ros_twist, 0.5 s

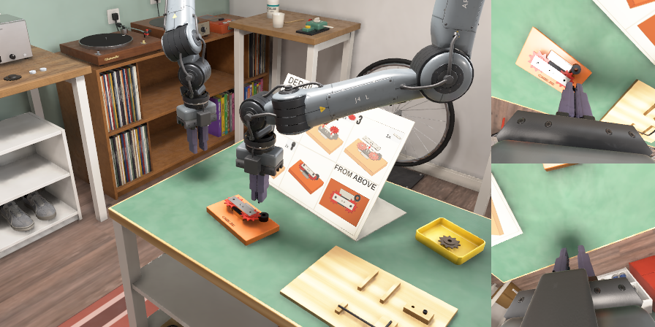R 344 -244 945, 0 0 -100, 100 10 0, 20. L 326 40 941, -1 0 -100, -53 85 0, 6. Base. Camera 830 819 1539, -45 -75 -49, -86 51 0

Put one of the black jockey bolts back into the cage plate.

right_twist: {linear: {x: 0.000, y: 0.000, z: 0.000}, angular: {x: 0.00, y: 0.00, z: 0.00}}
right_gripper: {position: 0.020}
left_twist: {linear: {x: 0.044, y: -0.142, z: -0.009}, angular: {x: 0.01, y: 0.01, z: 0.69}}
left_gripper: {position: 0.000}
cmd_vel: {linear: {x: 0.000, y: 0.000}, angular: {z: 0.000}}
